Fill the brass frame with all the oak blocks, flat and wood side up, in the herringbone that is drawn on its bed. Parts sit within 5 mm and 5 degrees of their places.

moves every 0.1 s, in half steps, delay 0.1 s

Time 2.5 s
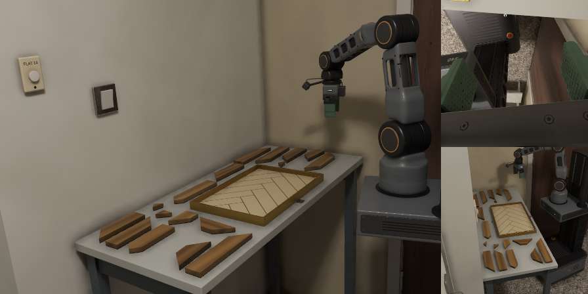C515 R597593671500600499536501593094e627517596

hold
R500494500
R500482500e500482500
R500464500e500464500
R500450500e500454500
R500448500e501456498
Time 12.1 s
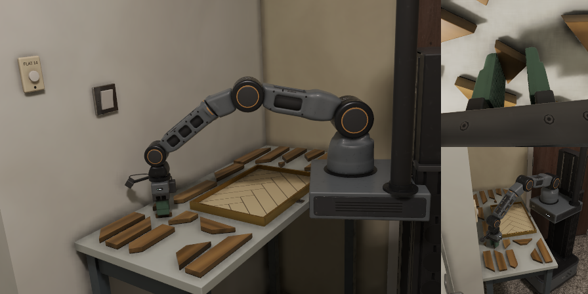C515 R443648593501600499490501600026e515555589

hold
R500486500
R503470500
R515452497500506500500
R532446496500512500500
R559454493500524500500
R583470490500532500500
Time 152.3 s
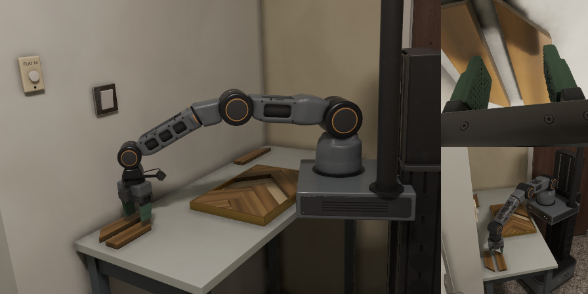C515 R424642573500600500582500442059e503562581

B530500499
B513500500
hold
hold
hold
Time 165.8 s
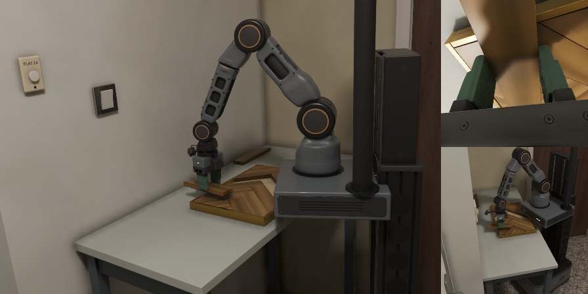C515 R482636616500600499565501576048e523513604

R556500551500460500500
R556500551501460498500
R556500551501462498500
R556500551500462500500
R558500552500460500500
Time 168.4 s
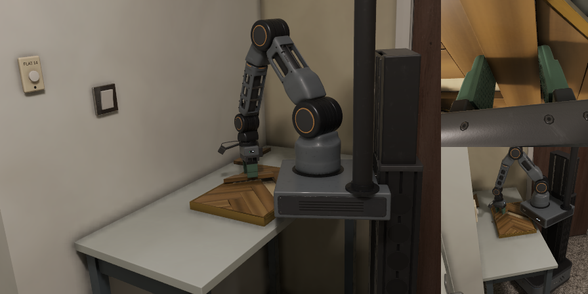C515 R518641650502599487484513598048e538514628

R501502498511500502500
R498504499516500503500
R498506499514500502500
R498506499510500501500
hold
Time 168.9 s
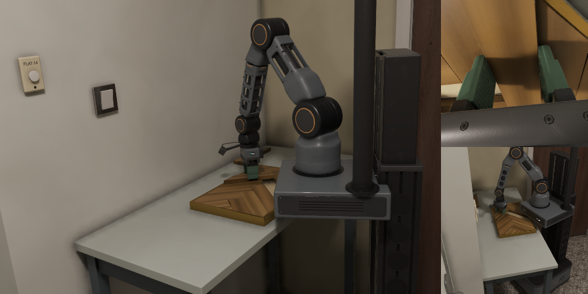C515 R518642650501600497484503599048e537513627

hold
hold
R500502500
R502506501500500500510
R502506501500500500507
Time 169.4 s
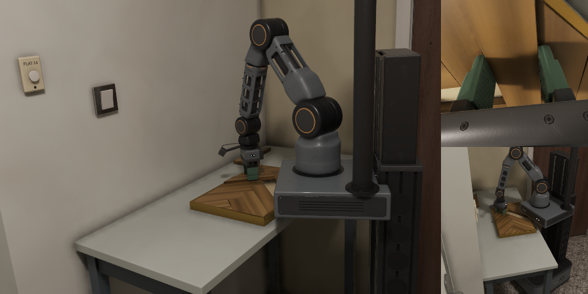C515 R518643650501600499484501599048e537514627

hold
hold
hold
hold
hold
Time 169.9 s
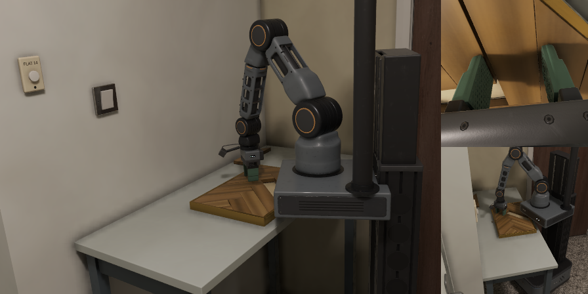C515 R518643650501600499484501599055e537514627

hold
R500488506500498500500
R501476514500496500511
R503474539502490501500
R506478563500484500500
R508486589500476500500
R509492603500472500500
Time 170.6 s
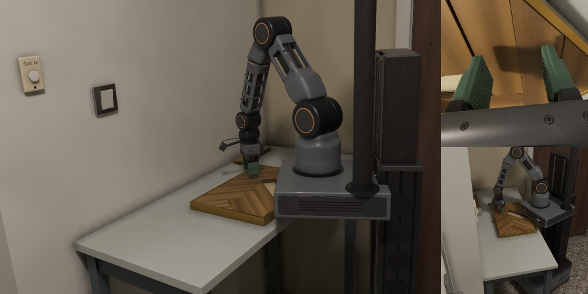C515 R518639657500600499477501597057e540513628

R509498609500472500500
R511500610500472500500
R511500610501472498500
R511500610503472500500
R511500610502472501500
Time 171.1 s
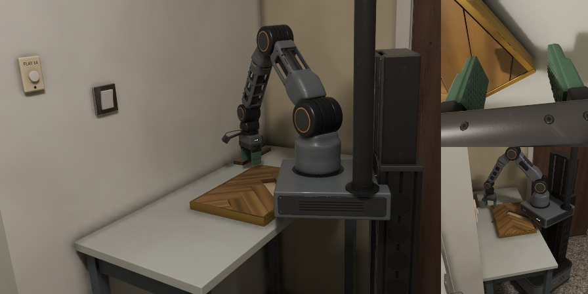C515 R520638685500600499454501589066e543520640

R511500610500470500500
R511500610500470500500
R509500609503472500500
R509500609503472500500
R509504606500472500500
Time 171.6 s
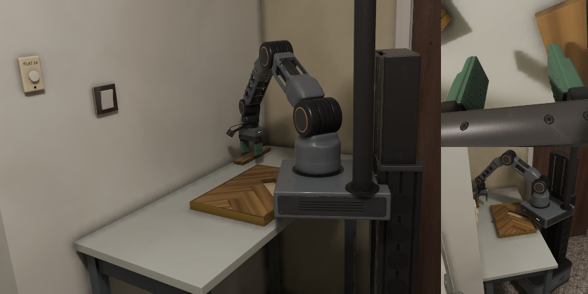C515 R523638714500600499432501573066e545534652

R508510594500476500500
R506514579502480501500
R504520551503488500500
R501524527503494500500
R499516510
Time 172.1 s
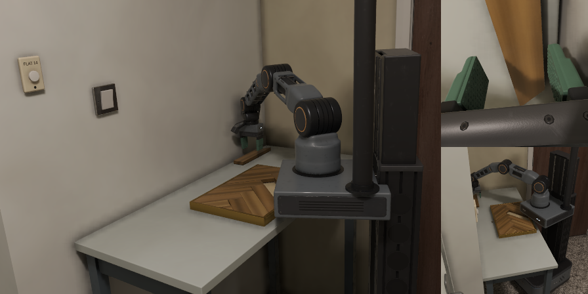C515 R524641736500600499419501559066e546555662

hold
hold
hold
R498512499
R498526499
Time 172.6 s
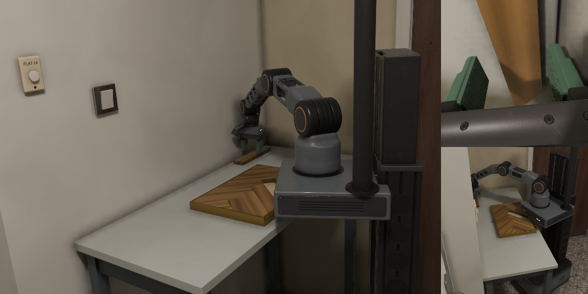C515 R524643737500600500418500558066e546557663

R498528499
R499520502
R500510500
hold
hold
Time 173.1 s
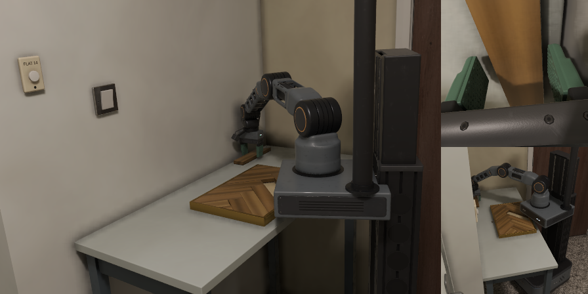C515 R524648737500600500418500558066e546561664

R500500500500500500472
hold
hold
hold
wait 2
R500500500
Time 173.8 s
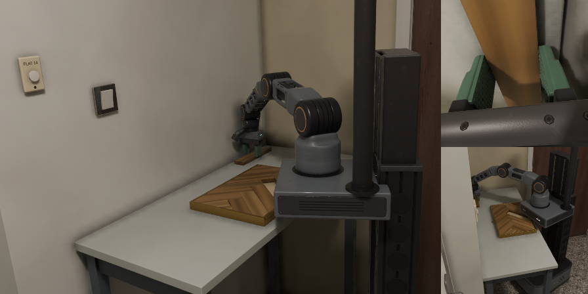C515 R524648737500600500418500558049e546561664

hold
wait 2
R500484500
R500468497
R496452486500508500500
R494448471500518500500
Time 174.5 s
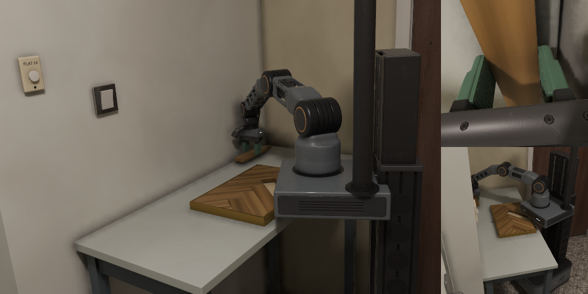C515 R524644736500600500419500558049e546559663

R490456454500528500500
R490472441499534502500
R488486437499538502500
R488492437498540499500
R487496436498540499500
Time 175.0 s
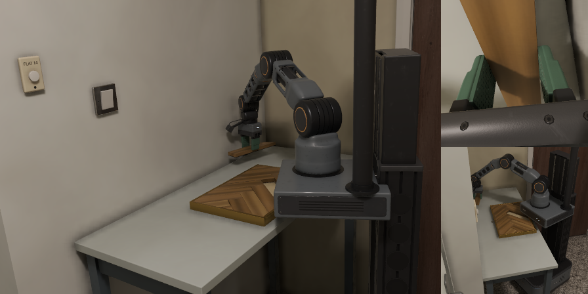C515 R522636723499600500439500579049e545541657

R488498434500540500500
R488498434500538500500
R487500436500538500500
R487500436499538502500
R487500436497540500500
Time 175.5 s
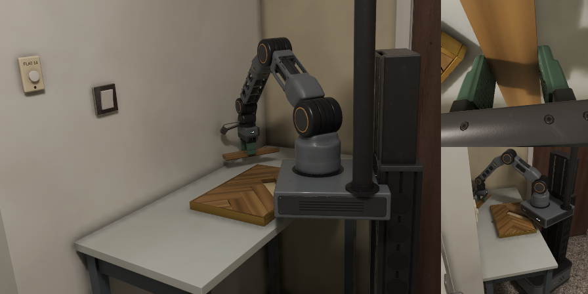C515 R519636706500600500470500595049e543530649

R490498436498540499500
R487498436500538500500
R487500436500538500500
R487500436499540502500
R490500436499540502500
